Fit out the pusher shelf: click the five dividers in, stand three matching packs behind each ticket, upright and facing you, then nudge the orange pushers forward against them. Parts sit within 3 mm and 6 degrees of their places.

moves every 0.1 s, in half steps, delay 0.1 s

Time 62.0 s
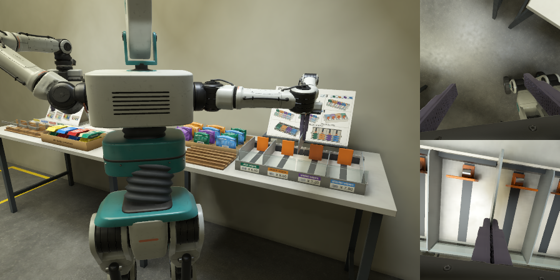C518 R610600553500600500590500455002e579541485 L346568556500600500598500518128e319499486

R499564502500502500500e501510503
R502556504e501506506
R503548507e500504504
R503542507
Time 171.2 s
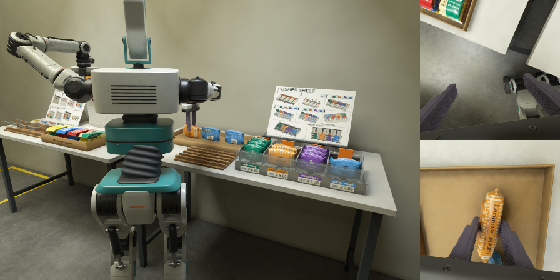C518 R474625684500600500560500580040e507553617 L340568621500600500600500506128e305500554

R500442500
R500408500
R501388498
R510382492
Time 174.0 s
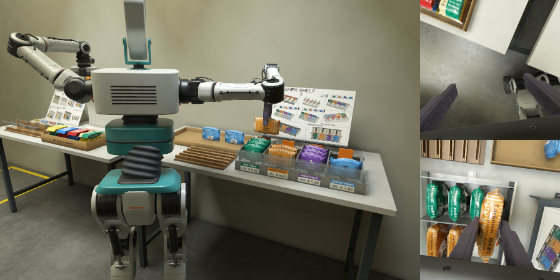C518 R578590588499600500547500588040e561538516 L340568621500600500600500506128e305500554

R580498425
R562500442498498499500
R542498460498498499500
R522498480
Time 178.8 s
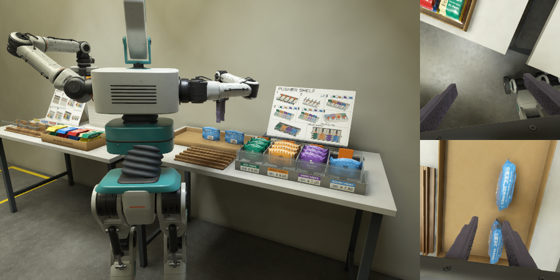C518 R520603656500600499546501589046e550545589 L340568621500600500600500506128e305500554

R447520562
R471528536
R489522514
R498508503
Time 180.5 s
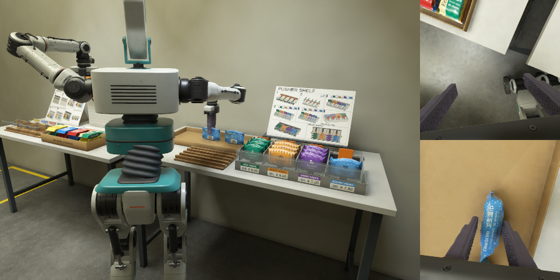C518 R507625671500600500545500589046e537554602 L340568621500600500600500506128e305500554

hold
hold
hold
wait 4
R500476500
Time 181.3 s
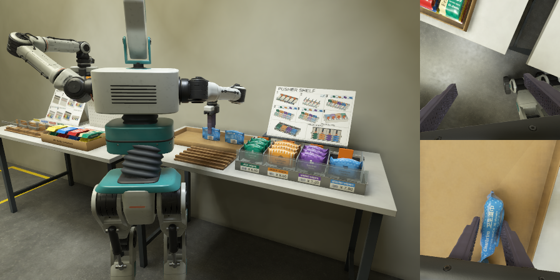C518 R507625671500600500545500589040e537554602 L340568621500600500600500506128e305500554

R500446500
R500416500
R500396500
R500390500
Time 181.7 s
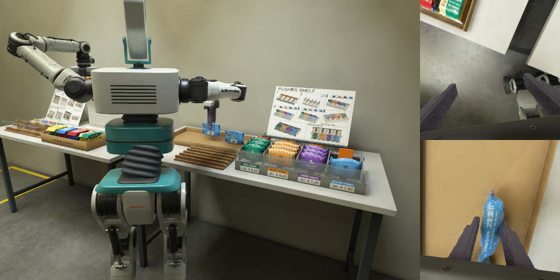C518 R507614670500600500545500589040e537550602 L340568621500600500600500506128e305500554

R498396499
R500418500
R500446500
R500474500
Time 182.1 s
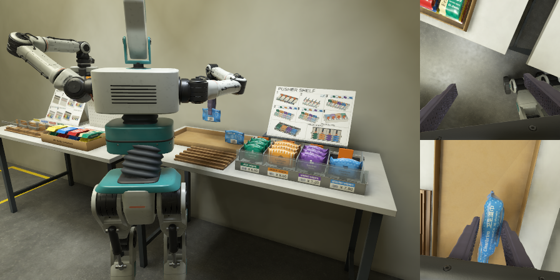C518 R507592670500600500545500589040e536541603 L340568621500600500600500506128e305500554

hold
hold
hold
B500500503
B500500513
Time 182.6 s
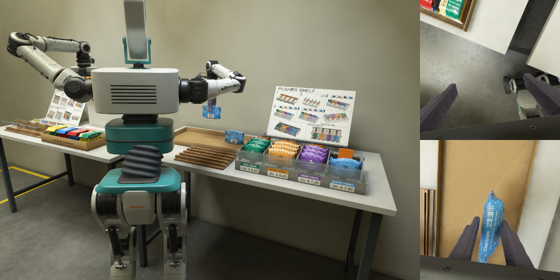C518 R507589670500600500545500589040e536540603 L340568621500600500600500506128e305500554

B500500526
R497498501 B500500540
L497500498 B500500552
R497498501 B500500561
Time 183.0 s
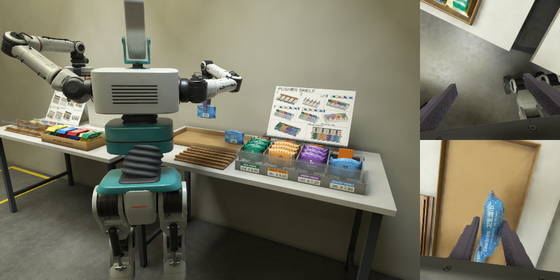C518 R496589676500600500538500592040e530540611 L333568614500600500599500513128e303500545

R497498501 B500500568
R497498501 B500500572
B500500573
B500500572
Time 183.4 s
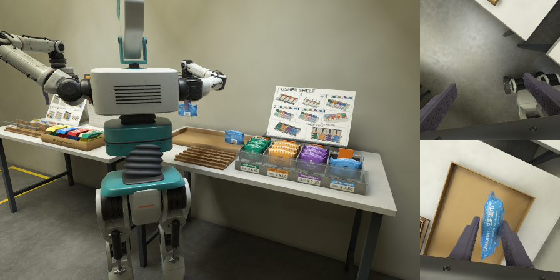C518 R464589687500600500519500598040e510540630 L317568593500600500594500533128e302500519

B500500567
B500500560
B500500551
B500500540
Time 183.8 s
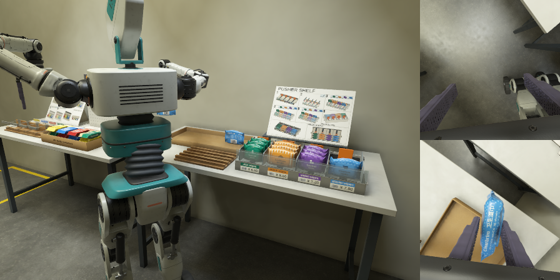C518 R430589691500600500498500600040e487540645 L306568568500600500586500552128e306500493

R503498499 B500500527
L502500501 B500500513
R504500500 L502500504 B495500503
B484500499
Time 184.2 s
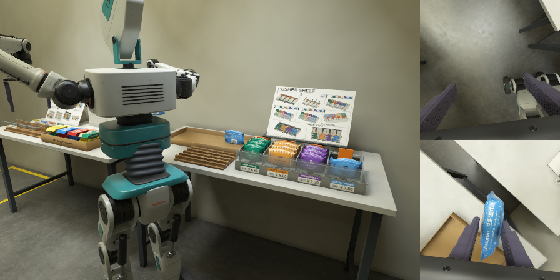C518 R416589690500600500489500599040e476540649 L303568557500600500581500559128e310500482

B471500499
B458500500
B448500501
B442500501
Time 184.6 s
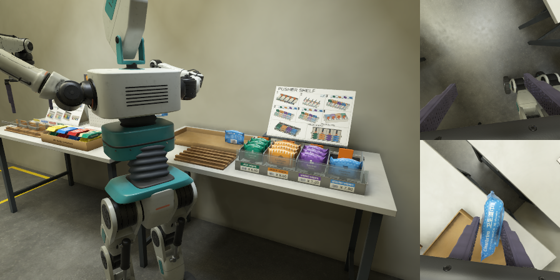C518 R423590681500600500490500599040e484540640 L310568549500600500581500559128e317500474

B439500500
B440500500
B445500501
B453500501
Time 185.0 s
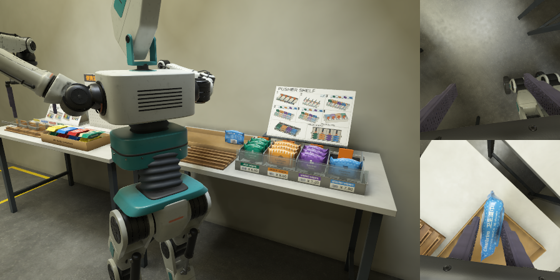C518 R439589659500600500490500599040e499540619 L326568527500600500581500559128e332500452

B464500500
B477500500
B490500499
L496502502 B499500492
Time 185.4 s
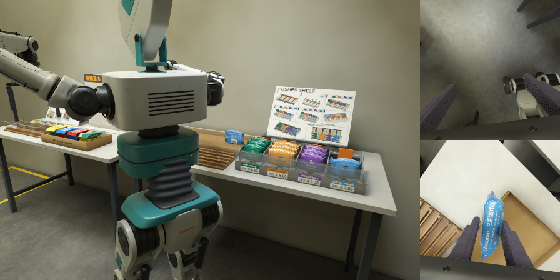C518 R448589646500600501489499599040e509540605 L336567513500600500581500559128e342500438

B502500477
R502500501 L501500503 B501500459
R506498501 B500500445
B499500438
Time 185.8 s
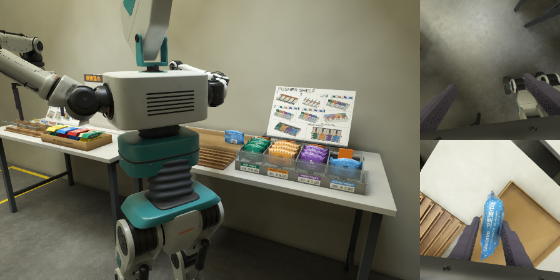C518 R459589646500600500496500600040e517540602 L337568522500600500584500554128e340500446

B499500437
R499498497 L500500500 B499500440
B500500449
B500500464
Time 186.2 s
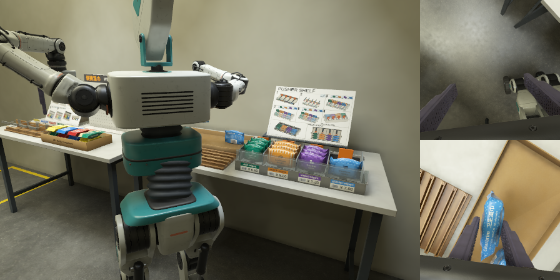C518 R491589643500600500515500599040e539540589 L347568544500600500593500537128e335499470

R497498501 B500500482
R496498500 L498502496
R496498500
L498500499
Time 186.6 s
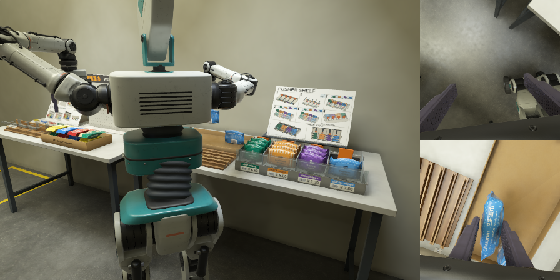C518 R502589641500600500522500598040e546540583 L352568552500600500595500530128e335499479

hold
hold
hold
R504498498500502500500
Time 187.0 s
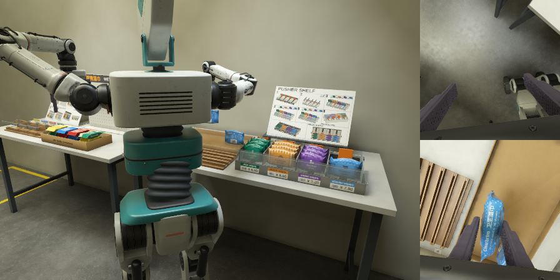C518 R501589641500600500522500598040e546540583 L352568552500600500595500530128e335500478

R522498483500514500500
R546500465500530500500
R570500445500546500500
R587498432499558502500
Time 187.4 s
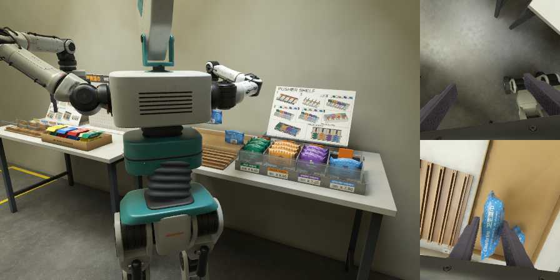C518 R508589636500600501537499593040e552541580 L352568552500600500595500530128e335500478

R594498424499562502500
R597498424498564499500
R597500424498564499500
R597500424497564501500
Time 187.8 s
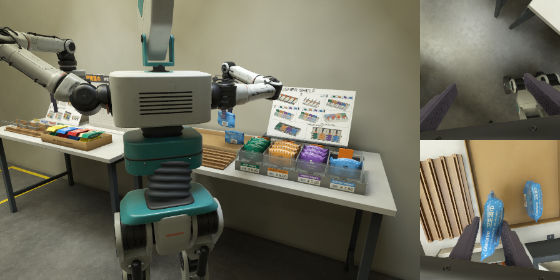C518 R529589620500600501575499566040e571542565 L352568552500600500595500530128e335500478

R597500424497564501500
R597498424500564500500
R596498425500564500500
R594498424497564501500
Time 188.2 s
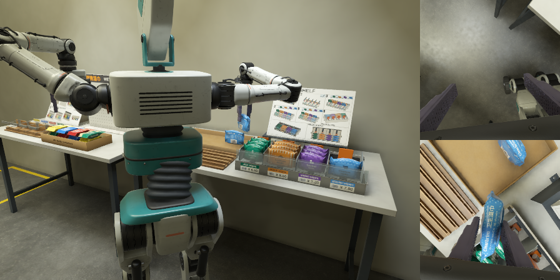C518 R551589603500600501597500523040e586541543 L352568552500600500595500530128e334500478

R596498425497562501500e526498398
R596500425498562499500e516498395
R594500424498562499500e508494401
R595500423498564499500e499484403
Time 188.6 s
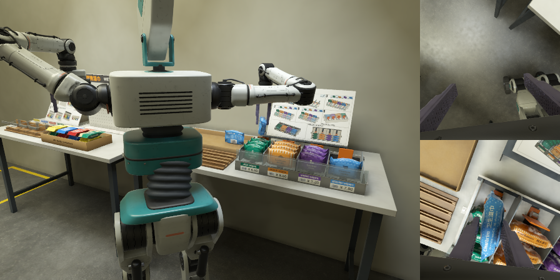C518 R569589589500600501598501480040e592540519 L352568552500600500595500530128e335500478

R597498424498564499500e493476406
R598498427500562500500
R595498427500562500500e483468426
R596498425498564499500
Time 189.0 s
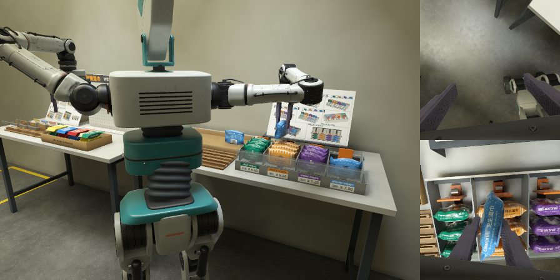C518 R593590571499600501573501432040e591536498 L352568552500600500595500530128e335500478

R596498425498564499500
R596500425498562499500
R597500424498562499500e486496465
R596498425499562497500e490500475
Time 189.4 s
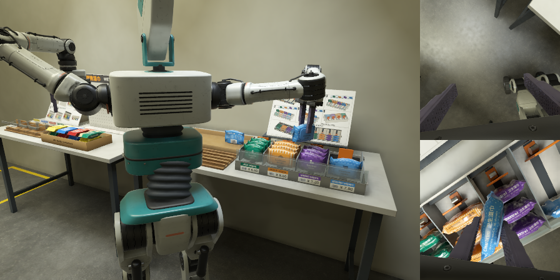C518 R615589554499600500533500406040e587531486 L352568552500600500595500530128e334500478

R596498425499562497500e493498484
R596498425498564499500e498498496
R593500426500562500500
R587500432499558497500
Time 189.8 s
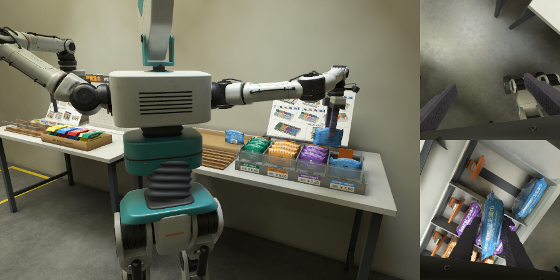C518 R636589538499600500485500401040e585531483 L352568552500600500595500530128e334500478

R569498446499546497500
R548498464498530499500
R524500484498514499500
R507500497
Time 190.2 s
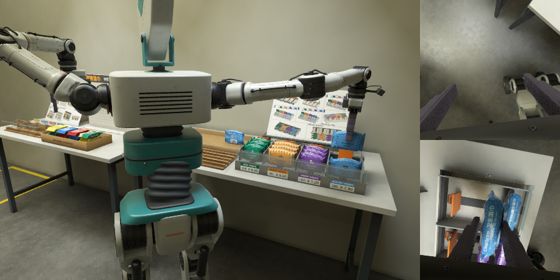C518 R649589527499600500455500411040e587530486 L352568552500600500595500530128e335500478

hold
hold
hold
R500524500
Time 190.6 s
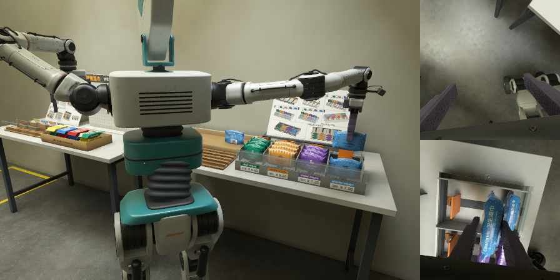C518 R650589527500600500455500411040e587530487 L352568552500600500595500530128e335500478

R501552498
R501568498
R500572500e500536493
R500568500
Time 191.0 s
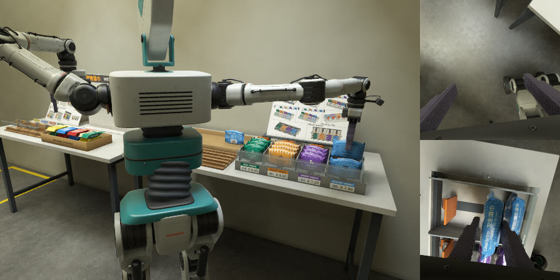C518 R650601527500600500455500411040e587534486 L352568552500600500595500530128e335500478

R500560500
R500550500
R499540502
R500520500
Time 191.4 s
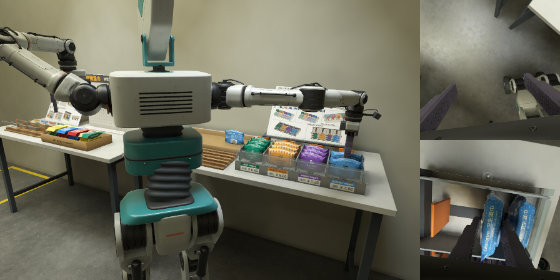C518 R650614527500600500455500410040e587540486 L352568552500600500595500530128e335500478

R500504500501502498500
hold
hold
R500502500500500500506
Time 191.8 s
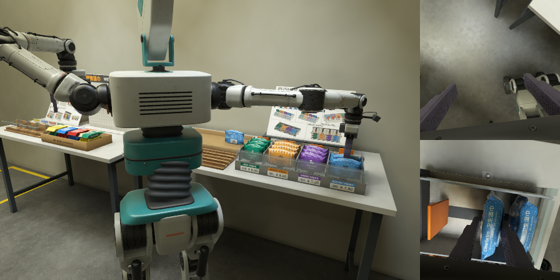C518 R650616527500600500455500411040e587541485 L352568552500600500595500530128e335500478

hold
hold
hold
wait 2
R500470500
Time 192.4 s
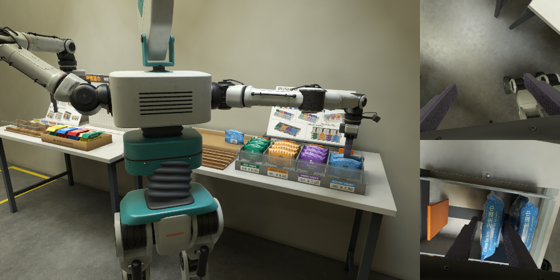C518 R650616527500600500455500411046e587541485 L352568552500600500595500530128e335500478

R497442505
R479428527e500472500
R456432552e498476499
R436460576e499482502
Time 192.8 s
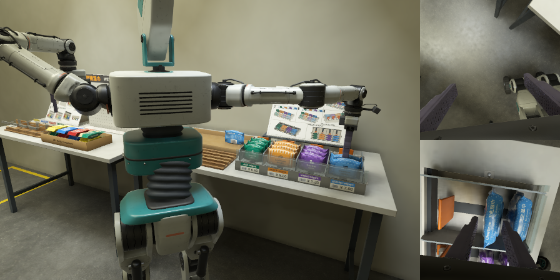C518 R648606529500600500455501411046e587537485 L352568551500600500595500530128e335500478

R423490589e506496513
R418502597
R418502597
R418502597
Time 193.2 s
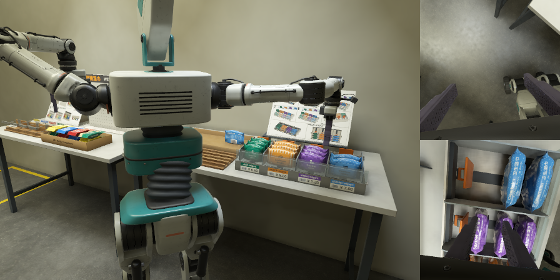C518 R632601548501600500455500411046e587535487 L352568552500600500595500530128e335500478

R418504597e514506549
R418504597e515508559
R418502597e514508568
R419502596e512508576
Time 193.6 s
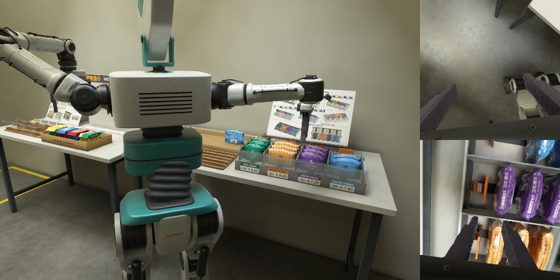C518 R614601569501600500455500411046e590535497 L352568552500600500595500530128e335500478

R421502597e508510582
R419504596e503514589
R418502597
R418502597
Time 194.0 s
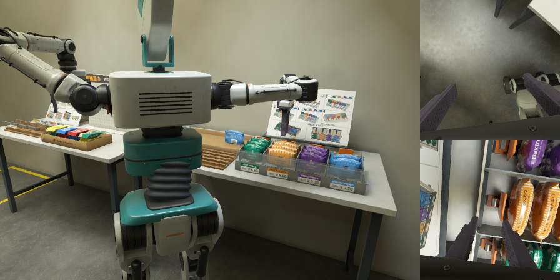C518 R596602590501600500455500411046e592537515 L352568552500600500595500530128e335500478

R419504596
R421502597
R420502598
R418502597
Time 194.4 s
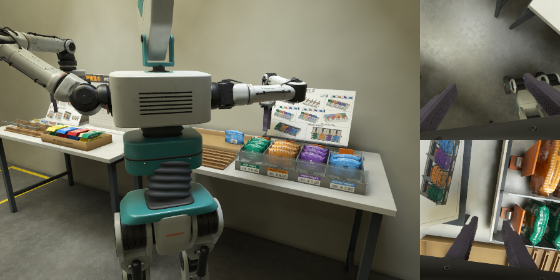C518 R578602611500600500455500411046e588541537 L352568552500600500595500530128e335500478

R418502597
R419502596e437508597
R419502596
R421502597
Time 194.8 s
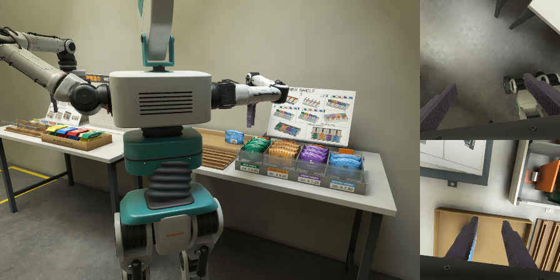C518 R559603632500600500455500411046e575545560 L352568552500600500595500530128e335500478

R426508588
R446520563
R470528538
R491520518
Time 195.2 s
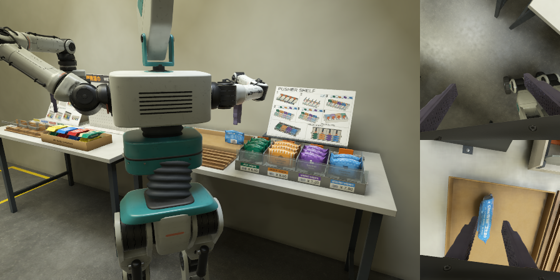C518 R543605650500600499455499411046e557546577 L352568552500600500595500530128e335500478

R500508504
hold
hold
R500522500
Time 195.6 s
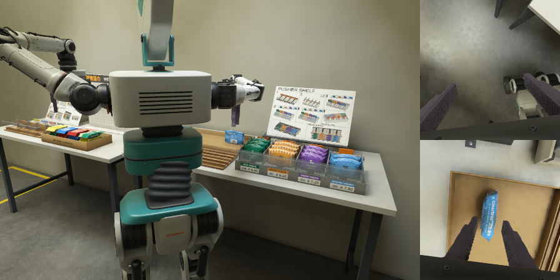C518 R542607652500600500455500411046e555547578 L352568552500600500595500530128e335500478

R500546500499500502500
R500558500
R500558500
R502552501
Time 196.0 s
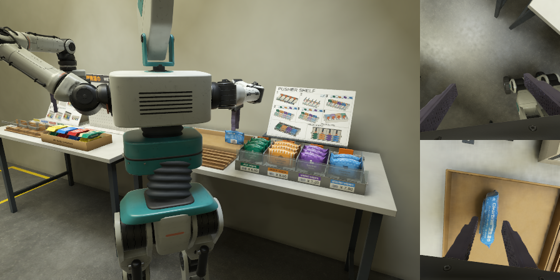C518 R542616652500600500455500411046e554550578 L352568552500600500595500530128e335500478

R502542501
R500524500
hold
hold
